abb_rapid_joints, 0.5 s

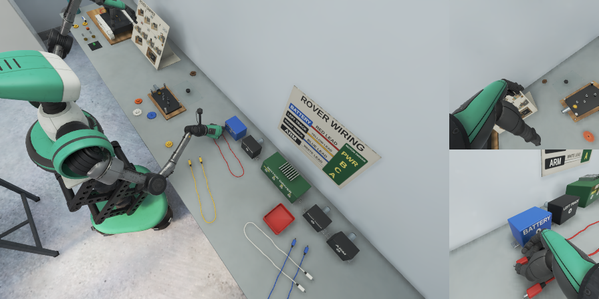R joints 35 26 -35 85 -3 -53 108, 673 -179 822, 56 44 -70, 62 -78 0, 13, tips 15 27 125, 15 66 125, 7 43 75, -10 40 66, -21 39 60. L joints 96 67 -41 99 78 -105 25, 477 359 1234, 0 0 -100, -100 0 0, 96, tips 15 12 123, 21 -106 124, 4 -106 125, -13 -107 122, -28 -104 102. Torso joints 247. Base. Camera 195 -823 1911, 32 39 -86, 80 -60 3
T_ROB_R: MoveAbsJ [35.3,26.1,-35.3,85.3,-2.6,-52.8,108.2], vmax, fine, tool0;
T_ROB_R: g_MoveTo 13.0;
T_ROB_R: Set_thumb [15.2,26.8,124.6];
T_ROB_R: Set_index [15.1,66.1,125.0];
T_ROB_R: Set_middle [6.6,43.4,74.6];
T_ROB_R: Set_ring [-9.6,40.5,66.1];
T_ROB_R: Set_little [-21.3,39.1,59.6];
T_ROB_L: MoveAbsJ [95.6,66.7,-40.7,99.5,77.8,-105.0,24.9], vmax, fine, tool0;
T_ROB_L: g_MoveTo 96.0;
T_ROB_L: Set_thumb [15.1,12.0,123.1];
T_ROB_L: Set_index [21.1,-105.7,124.2];
T_ROB_L: Set_middle [4.0,-106.2,125.3];
T_ROB_L: Set_ring [-12.5,-106.9,121.5];
T_ROB_L: Set_little [-28.1,-104.4,102.2];
Set_torso [247.3];
Set_base [0.0,0.0,0.0];

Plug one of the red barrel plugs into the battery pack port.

T_ROB_R: MoveAbsJ [34.9,25.4,-35.4,83.6,-3.8,-51.3,108.8], vmax, fine, tool0;
T_ROB_R: g_MoveTo 10.9;
T_ROB_R: Set_thumb [14.9,30.0,124.6];
T_ROB_R: Set_index [14.9,64.3,125.5];
T_ROB_R: Set_middle [6.5,43.4,74.6];
T_ROB_R: Set_ring [-9.6,40.6,66.6];
T_ROB_R: Set_little [-21.0,39.3,60.0];
T_ROB_L: MoveAbsJ [95.6,66.6,-40.8,99.4,77.7,-105.0,24.9], vmax, fine, tool0;
